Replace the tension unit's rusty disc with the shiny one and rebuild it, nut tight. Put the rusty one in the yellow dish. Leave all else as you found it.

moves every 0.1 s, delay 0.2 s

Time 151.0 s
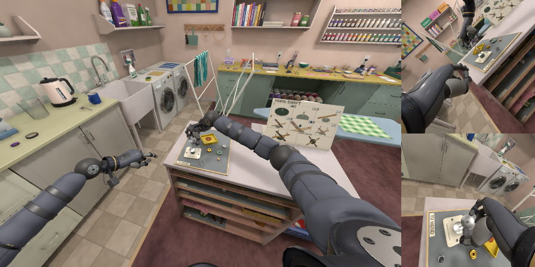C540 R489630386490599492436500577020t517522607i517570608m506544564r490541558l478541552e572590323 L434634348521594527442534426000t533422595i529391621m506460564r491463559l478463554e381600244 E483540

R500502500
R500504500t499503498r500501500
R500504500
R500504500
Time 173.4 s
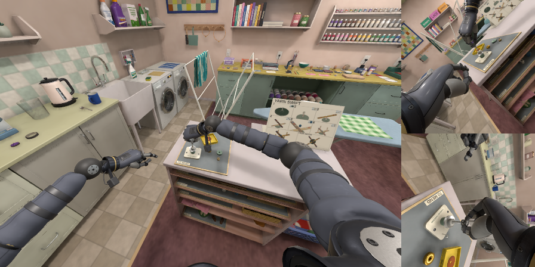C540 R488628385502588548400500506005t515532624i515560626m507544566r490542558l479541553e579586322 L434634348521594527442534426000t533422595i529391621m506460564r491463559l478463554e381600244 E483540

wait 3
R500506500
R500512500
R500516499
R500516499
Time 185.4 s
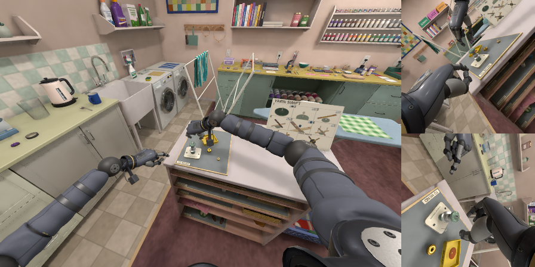C540 R495623387504591541401497516024t515520624i515573625m506543574r490540566l479539559e582584322 L448640354521594527442534426000t533422595i529391621m506460564r491463559l478463554e388604252 E483540

R518517505489512504500 L528511512
R517519505489512503500t500499500 L527510513
R517521505489512503500 L525510512
R517521504489512504500 L522509509
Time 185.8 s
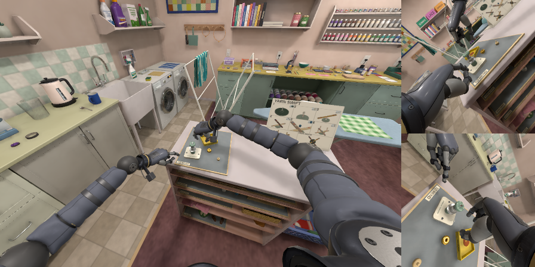C540 R503629388505597524406496534024t515520624i515573625m506543574r490540566l479539559e585585320 L460645360521594527442534426000t533422595i529391621m506460564r491463559l478463554e397608259 E483540

R517522504489511504500 L513505505
R516522504490511504500
R512519503492509503500
R508516502494506501500
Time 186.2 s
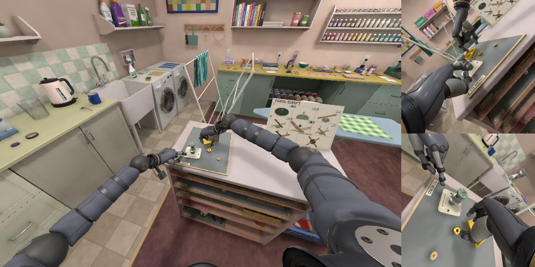C540 R510638390502600507414498550024t515520624i515574625m506543574r490540566l479539559e586588319 L468648363521594527442534426000t533422595i529391621m506460564r491463559l478463554e404610264 E483540

R504509501e499500501
Re501498501
hold
hold
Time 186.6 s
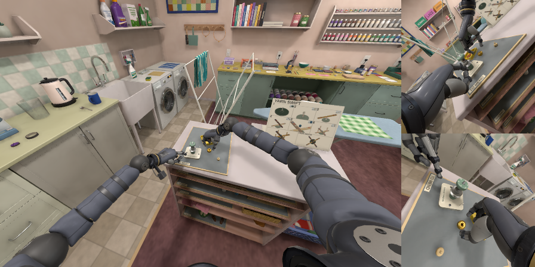C540 R514644390500600500418500557024t515520624i515574625m506543574r490540566l479539559e585590318 L468648363521594527442534426000t533422595i529391621m506460564r491463559l478463554e404610264 E483540

R500500500
hold
R500504500500500501500
R500509501
R500514501500500500500
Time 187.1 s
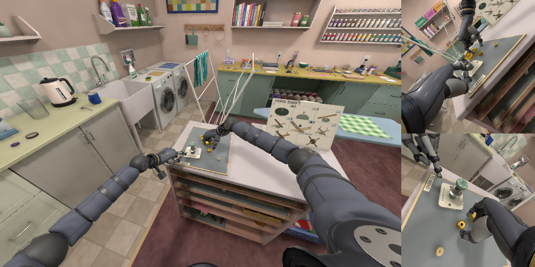C540 R514644390500600500418500557024t515520624i515574625m506543574r490540566l479539559e586589318 L468647363521594527442534426000t533422595i529391621m506460564r491463559l478463554e404610264 E483540

R500515500
R501514500
R501509500
R500504500
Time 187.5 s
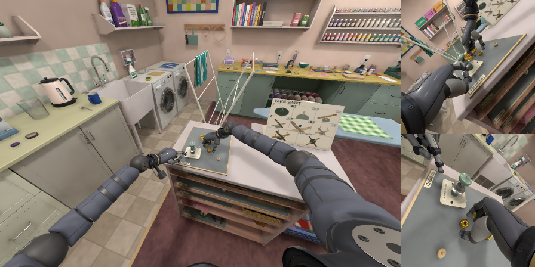C540 R514650391500600500418500557024t515520624i515574625m506543574r490540566l479539559e584592318 L468647363521594527442534426000t533422595i529391621m506460564r491463559l478463554e404610264 E483540

hold
hold
Rt500505500i500497500
Rt500512500i500489500
Rt500512500
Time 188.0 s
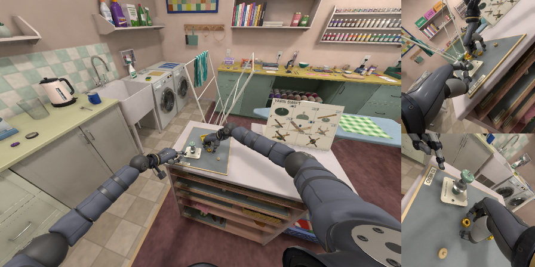C540 R514652391500600500418500557024t515520624i515574625m506543574r490540566l479539559e584593317 L468647363521594527442534426000t533422595i529391621m506460564r491463559l478463554e404610264 E483540

Rt500511500i500489500
Rt500502499i500498499m500500499
Rt501506498i501494498m500500497r500501498l500500498
Rt501510496i502490496r500500497
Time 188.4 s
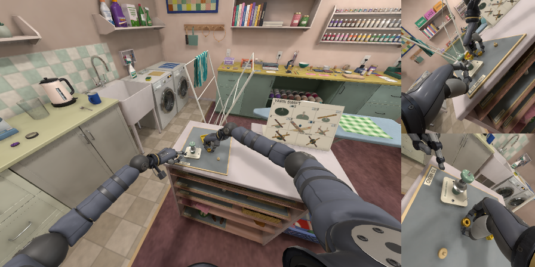C540 R514652391500600500418500557011t515529625i515566626m506543574r490540566l479539559e584593317 L468647363521594527442534426000t533422595i529391621m506460564r491463559l478463554e404610264 E483540

Rm500500497l501500497
Rt501512497i502489497m500500497r500500497
Rm500500497r500500497l501501498
Rm500500497l501500498
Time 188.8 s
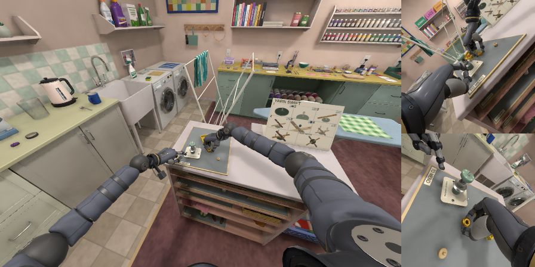C540 R514652391500600500418500557010t515529624i515565625m507544572r490540563l479539557e584593317 L468647363521594527442534426000t533422595i529391621m506460564r491463559l478463554e404610264 E483540

R500499500t501511497i501489497m500500497r500500497l500500498 L501501501
R500494500 L504506505
R499486500m500500497r500501497l500500498 L508512510
R496476499500496500500 L510517512
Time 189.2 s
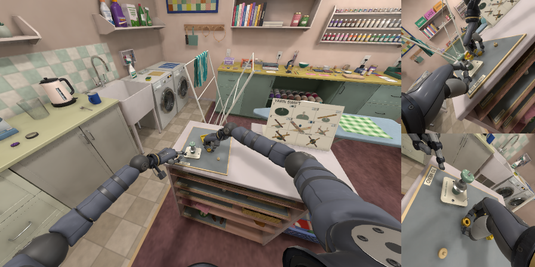C540 R514652391500600500418500557010t515530624i516565625m507544568r490540561l479540555e584593317 L468648363521594527442534426000t533422595i529391621m506460564r491463559l478463554e404610264 E483540

R493470499500491500500m500500497r500501498l500501498 L509520511
R490470499500487500500 L505516506
R486474498500485500500 L502510502
R485478497500484500500m500501499r500501499l500501499 L499508499
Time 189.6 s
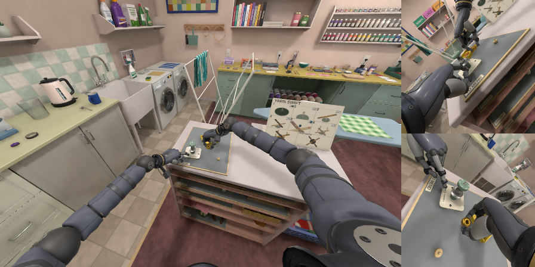C540 R512643390500600500414500551010t515530624i515565625m507544565r490541558l479540553e584590319 L471654368521594527442534426000t533422595i529391621m506460564r491463559l478463554e410611267 E483540

R485480497500483500500 L499508499
R485480498500483500500 L499509499
R484481499499483500500r499501499 L500511499
R483484499499484500500 L500512499
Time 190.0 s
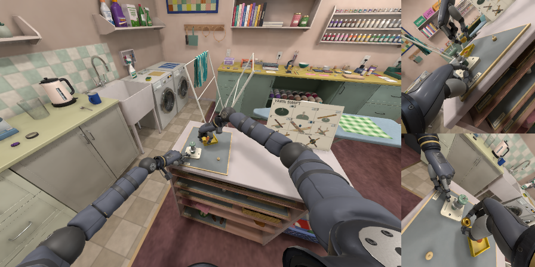C540 R506632390500600500405500530010t515530624i515565625m507544563r490542557l478541551e579586323 L472658369522594528443535426000t533422595i529387620m506460564r491463559l478463554e412612268 E483540

R480487499500484500500 L500513499i500504502
R477493498500484500500 L500513500
R475498499500484500500 Li500507503
R479504500500487500500
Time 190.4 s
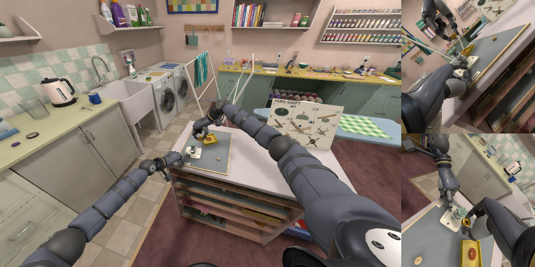C540 R499625389500600500400500505010t515530624i515565625m507545563r490542556l478541551e569582328 L472659369523593529443537427000t533422595i529384618m506460564r491463559l478463554e412613268 E483540

R485508500500492500500 Li500510504
R493506500500496500500 Li499511505
R499503501 L501510500i499512505
Li499513506
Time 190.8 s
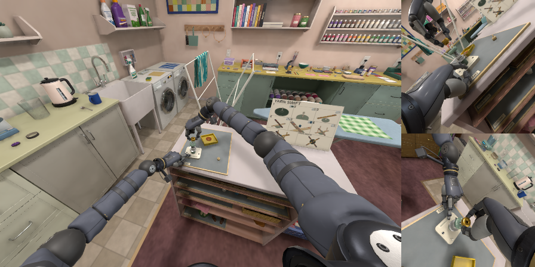C540 R490625388500600500401500486010t515530624i515565625m507545563r490542556l478541551e557580330 L472659369524592530444538427000t533422595i530383618m506460564r491463559l478463554e413613267 E483540

Li499513506
Li499515506
Li499518506
R501502503 Li498519506
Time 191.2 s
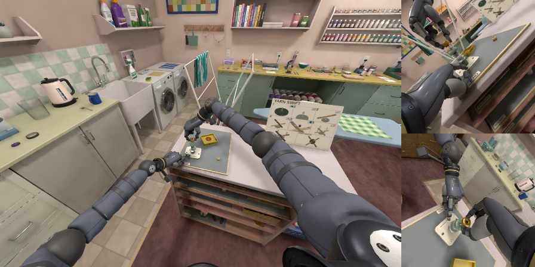C540 R489626387500600500401500485010t515530624i515565625m507545563r490542556l478541551e556580330 L472659369524592530444539427000t533422595i529384619m506460564r491463559l478463554e412613267 E483540

R501502504 Li498519506
R500502504
Li499519506
Li499519506
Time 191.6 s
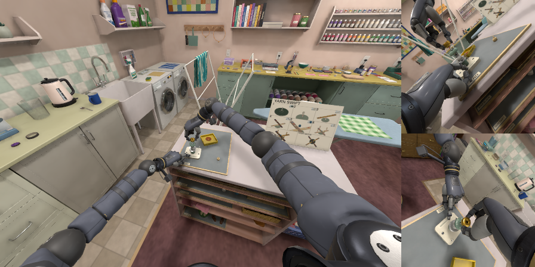C540 R489626388500600500401500485010t515530624i515565625m507545563r490542556l478541551e555580330 L472658369524592530444539427000t533422595i529387620m506460564r491463559l478463554e412613267 E483540

Li498520506
Li498520506
R500503501e502498500
R500505500e503499500 Li498520506
R500506500 Li498520505
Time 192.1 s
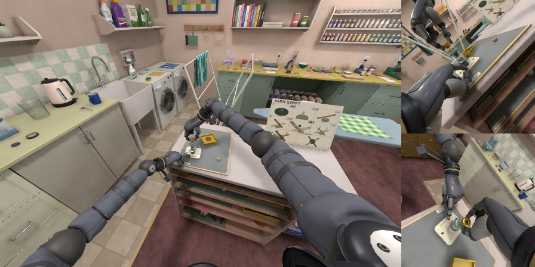C540 R489626388500600500401500485010t515530624i515565625m507545563r490542556l478541551e555580330 L472658369524592531444539427000t533422595i529388621m506460564r491463559l478463554e412613267 E483540

R500507500
R500506501 Li498521505
R500505502
Li498521505
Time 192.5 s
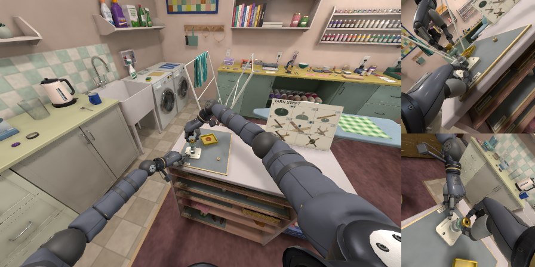C540 R489629387500600500401500485010t515530624i515565625m507545563r490542556l478541551e556581330 L472658369524592531444539427000t533422595i529389621m506460564r491463559l478463554e412613267 E483540

R499502502
Li499521505
R500501502
R500501502499502500500t500512497i502487497r500501500 Li499522505
R500501502499510500500
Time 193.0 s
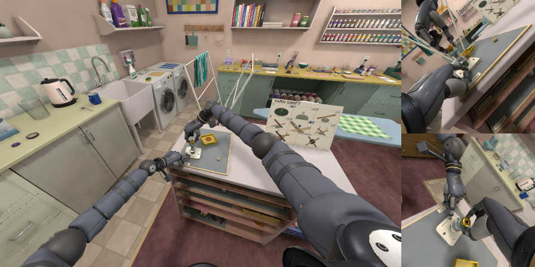C540 R489630387500600500401500485010t515530624i515565625m507545563r490542556l478541551e556581329 L472658369524592531444539427000t533422595i529389621m506460564r491463559l478463554e412613268 E483540

R500500502500520500500
R500501502500531500500
R500501502500539500500 Li498522505
R500501502500543500500e525509492
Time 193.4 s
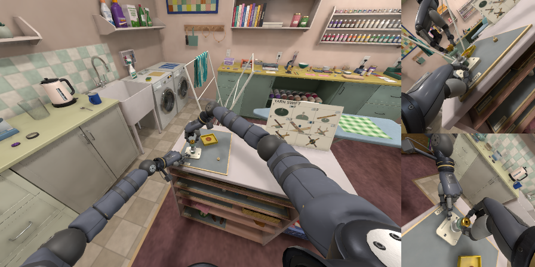C540 R489629387500600500400500506010t515529624i516565625m507545563r490543556l478541551e561583328 L472658369524592531444539427000t533422595i529390621m506460564r491463559l478463554e413613268 E483540

R500501502499544500500e512519490
R500501502499546500500e500523490
R500501502500548500500 Li497522506
R500501503500549500500t502511497i501489497
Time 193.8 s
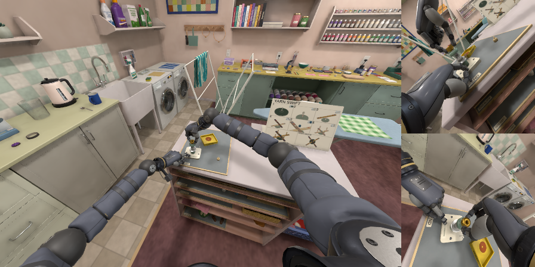C540 R489629387500600500423500564010t514530624i516565625m507545563r490543556l478541551e570588325 L472658370524592531444539427000t533422595i529390621m506460564r491463559l478463554e412613268 E483540

R500501503500552500500
R499501503500555499500i501490497
R499501503500556499500 Li498522505
R500501503499554499500t502509498i501492498e451496502
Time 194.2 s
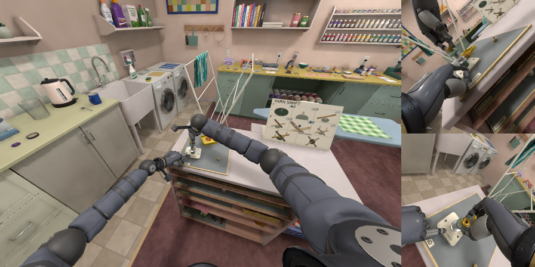C540 R489629387499600500487500599011t515529624i515564625m507545563r490543556l478541551e564594323 L472658369524592531444539427000t533422595i528390621m506460564r491463559l478463554e412613268 E483540

R500501502499542499500t501504499i500497499
R500501502500526499500t501500500i500501500
R500501502500506499500t500498500i500502500
R500501502500488500500t500497500i500503500 Li498522505
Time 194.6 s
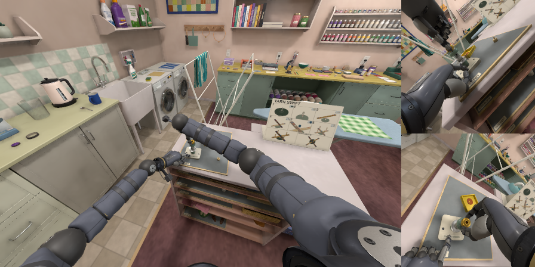C540 R489629387499600500553500585012t514528624i515565625m507545563r490543556l478541551e546594324 L472658369524592531444539427000t533422595i529390621m506460564r491463559l478463554e413613268 E483540

R501502502499469500500t500496500i500504500
R501502503499455500500i500504500m500499505r500500503l500499503e544501501
R500502502500447500500t501498500m500499506r500498506
R500502501500444500500m500500506r500499504l501498504 Li499522504
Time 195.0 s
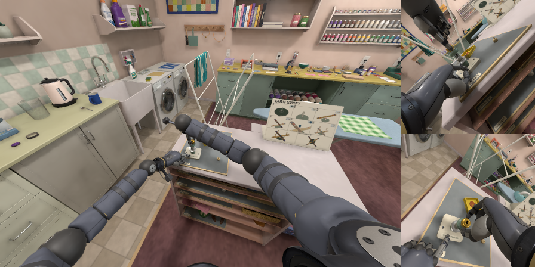C540 R489629387500600500528500596017t514524625i515568625m507545563r490543556l478541551e549595324 L472658369524592531444539427000t533422595i529390622m506460564r491463559l478463554e413613268 E483540

R500501501500446501500m500500506r500498506l501499504
R499500502500449501500m500500505l500500503e527486502
R499501502500451501500m500500502r500498503l500500503
R500500503499453501500m499500502r500500502 Li498522505
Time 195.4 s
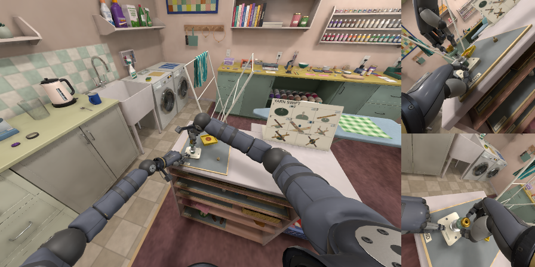C540 R489629387501600500451500587019t515523624i515570625m507544571r490541563l478539556e566593323 L472658369524592531444539427000t533422595i529390621m506460564r491463559l478463554e412613268 E483540

R500501503499455501500l501499502
R499501502500455501500r500500501l501500501
R499501501500455501500t500502500i500499500m500500501l501500501
R498500502500462501500t500505500i500496500
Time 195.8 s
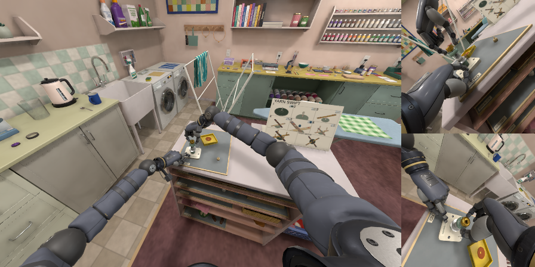C540 R489629387501600500407501537019t515523625i515571625m506543574r490540566l478539559e568588325 L472658370524592531444539427000t533422595i529390621m506460564r491463559l478463554e412613268 E483540

R498501502500473501500t500505500 Li498523505
R500501501500490500500t500505500i500495500
R501502501500508499500t500501500i500499500
R501502502500525499500t500505499i500496499m500500499r500500499l500500499
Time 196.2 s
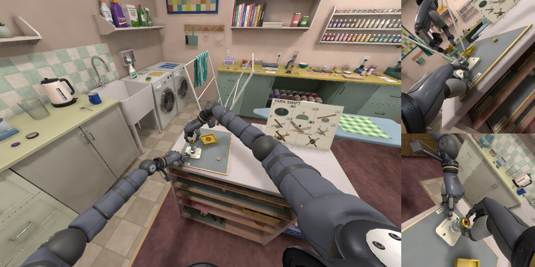C540 R489629387499600500401499489013t515527625i516567625m506543574r490540566l479539559e557584328 L472658369524592531444539427000t533422595i529390621m506460564r491463559l478463554e413613267 E483540

R500502502500538500500t501509497i501492497m500500497r500500497l500500497 Li497523506
R500501501500545500500t501512497i501488497e528516489
R500501501500546500500t502511497i501489497m500500497r500500497e517518489
R499501501500546501500t502511497i501488497m500500497r500500497l501501498
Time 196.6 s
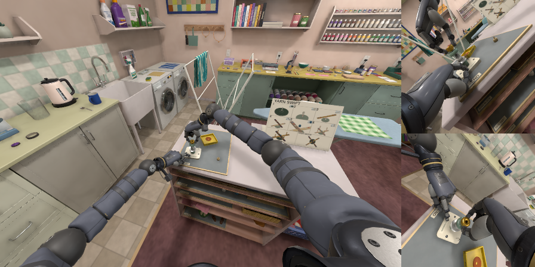C540 R489629387501600500405500530010t514530624i516566625m506544572r490540564l479539558e565587326 L472658369524592531444539427000t533422595i529390621m506460564r491463559l478463554e412613268 E483540

R499501502500548500500t503511497m500500497l501501498 Li498522505
R499501502499550500500m500500497r500500497l501501498
R498501502499552500500m500500497r500500497l500500498
R498501502500555499500
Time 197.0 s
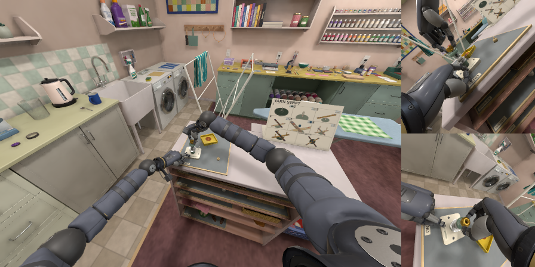C540 R489629387500600500447500585009t514530624i515565625m506544569r490540561l479540555e569593323 L472658369524592531444539427000t533422595i528390622m506460564r491463559l478463554e412613268 E483540

R498501502500556499500i502490498m500500497r500501497l500500498
R498501502500555499500t503511497i502492498
R498501502499545499500t501505499i500496499m500500499r500500499
R499501502499531499500t501500500i499501500m500500502r500499502l500500501
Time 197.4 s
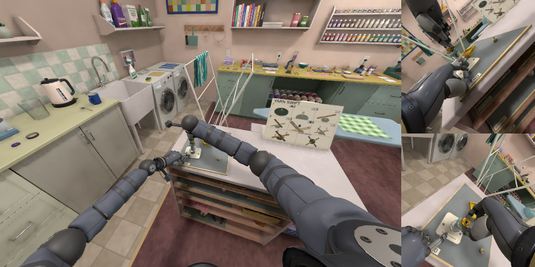C540 R489629387499600500524500597010t514529624i516564625m506544565r490540558l479540553e555597323 L472658370524592531444539427000t533422595i528390622m506460564r491463559l478463554e412613268 E483540

R499501503500511499500t501498500i499502500m500500502 Li499522505
R500501502500492499500t501498500i500503500r500500501e508497503
R500502502499473499500t501497500i500503500
R501502502499457500500t501498500
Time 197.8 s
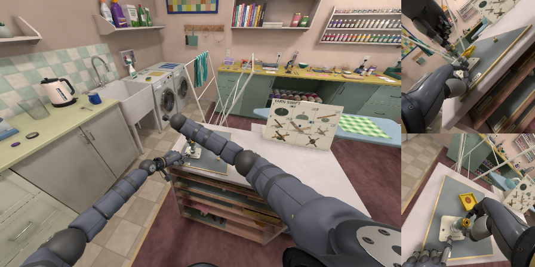C540 R489629387499600501554500584014t513526624i515566625m506543566r490540559l478540553e542596323 L472658370524592531444539427000t533422595i529390622m506460564r491463559l478463554e413613268 E483540

R501502502499448500500i500501500 Li498522504
R501501501500444500500t501498500i500501500m500500502r500500502l501499502
R500501501500445500500i500501500m500499504r500500504l500499504
R499501502500448501500m500498504e529486502
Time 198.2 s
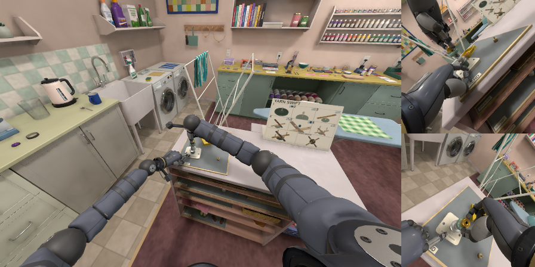C540 R489629387500600500493500600017t514524624i515569625m506544567r490540559l478540553e557596323 L472658370524592531444539427000t533422595i529391621m506460564r491463559l478463554e412613268 E483540

R499501502499451501500i500501500m500499504r500500502l500500504 Li498522505
R500500502499453501500r500500502l501500502
R500500502500454501500r500500502l501500502
R500501503500454501500m500501502r500500502
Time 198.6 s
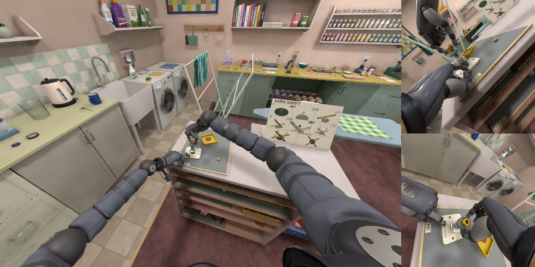C540 R489630387501600500426501567018t514523624i515570625m506542571r490540563l478539558e569592323 L472658370524592531444539427000t533422595i529391621m506460564r491463559l478463554e412613268 E483540

R499501503500454501500t501501500m500501502r500500502l500500501
R498501502500460501500t501505500i500496500
R499501501500471500500m500501501
R500501501500483500500t500504500i500496500
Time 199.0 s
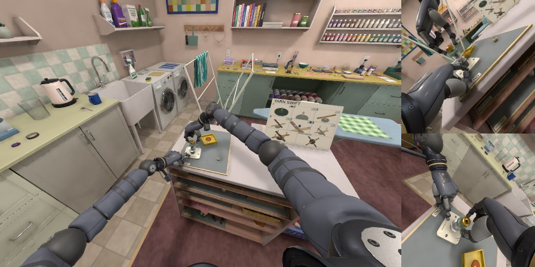C540 R489630387500600500400500507018t515523624i515570625m506543573r490540565l479539559e562588327 L472658369524592531444539427000t533422595i529390621m506460564r491463559l478463554e412613268 E483540

R500501501500493500500t500501500
Rt500504499i500495499l500500499 Li498523506
Rt500508498i501491498m500500497r500500498l500500497
Rt501512497i502488497r500500497l501500497
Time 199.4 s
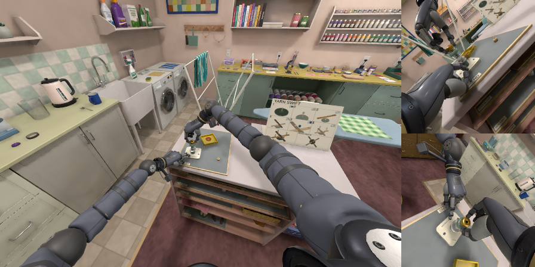C540 R489629387499600500401499485013t515528624i515567625m506543574r490540566l479539560e554584329 L472658369524592531444539427000t533422595i529390621m506460564r491463559l478463554e412613268 E483540

R500501502500505500500m500500497
R500501502500513500500t501511497i501488497m500500497r500500497l501501498
R500501502500525500500t501512497m500500497r500500497l501500498
R500501502500538500500m500500497l500500498 Li497523505
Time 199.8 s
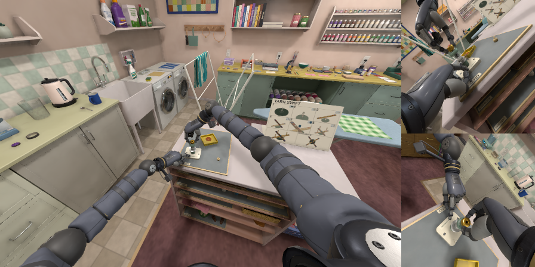C540 R489629387500600500400500491010t515529624i516565625m507544571r490540563l479539557e555584328 L472658369524592531444539427000t533422595i529390622m506460564r491463559l478463554e413613268 E483540

R500501502500544500500i502489497m500500497r500500497l500500498
R500501502499546500500
R500501502499546500500m500500497r500500497l500501498
R500501502500547500500
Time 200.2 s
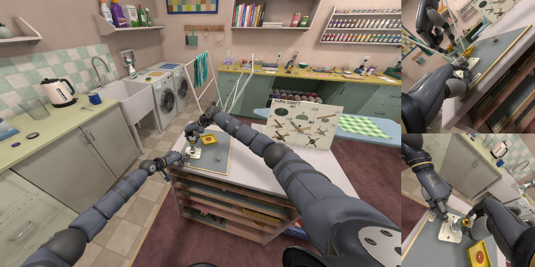C540 R489629387500600500410500544010t515530624i515565625m507544567r491540560l479540554e567590325 L472658370524592531444539427000t533422595i528390622m506460564r491463559l478463554e412613268 E483540

R500501502500548500500m500500497r499501498l500501498 Li498522505
R500501502499551500500
R499501503499554500500
R499501503500555499500t502511497m500501499r500502499l500501499
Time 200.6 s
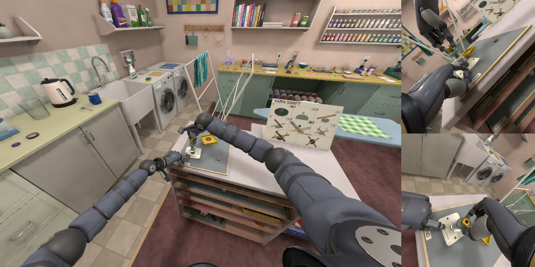C540 R489629387500600500460500592010t515530624i516565625m507544564r490540557l479541552e568593323 L472658369524592531444539427000t533422595i528390622m506460564r491463559l478463554e412613268 E483540

R500501502500555499500
R500501502500547499500t501506499i500494499r500501500 Li499522504
R500501502500534499500t499500500i500501500m500499501r500499501l500499501
Rt499499500i500502500
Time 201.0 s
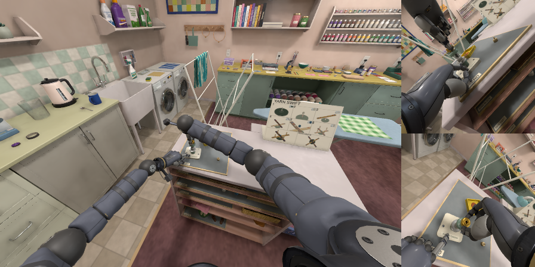C540 R489629387499600500538500593011t515529624i516565625m507545563r490542556l478542551e551596324 L472658370524592531444539427000t533422595i528390622m506460564r491463559l478463554e413613268 E483540

R500501502499495500500t500498500i500503500e505498502 Li498522505
R500501502499476500500t501497500i500504500
R501502502500459500500i500503500
R500503502500449500500e549500500
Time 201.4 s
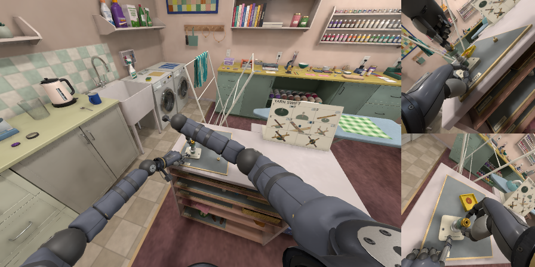C540 R489629387500600500549500587014t514527624i516567625m507543564r490541557l478541552e544594323 L472658369524592531444539427000t533422595i529390621m506460564r491463559l478463554e413613268 E483540

R500502501500445500500t500498500m500500504r500500502l501500502
R500500501500445501500m500500506r500500504l500500503
R499501501500447501500m500500506l500499503
R499501502500450501500m500500506r500500506l501497503e520486503
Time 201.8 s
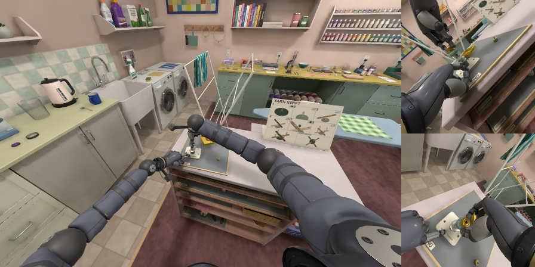C540 R489629387501600500477500597017t515524624i516570625m507543566r490541558l478541553e561594324 L472658369524592531444539427000t533422595i529390621m506460564r491463559l478463554e412613268 E483540

R500500503499453501500i499501500m499500505l501498503 Li498523506
R500500503499455501500r500500504l501499503
R499500502500455501500
R499501502500455501500
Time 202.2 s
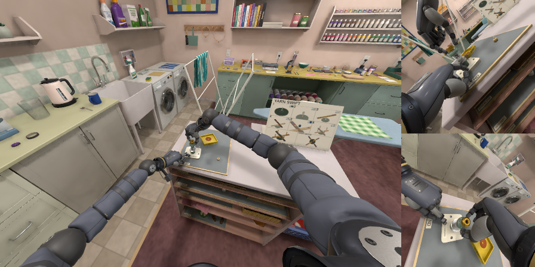C540 R489629387501600500418501557018t515523624i515570625m506543573r490540565l479538557e570589325 L472658369524592531444539427000t533422595i529390621m506460564r491463559l478463554e412613268 E483540

R499501503500458501500t500505500i500495500l500501502
R499501502500468501500
R499501501500482501500t500505500i500495500
R500502501500501500500
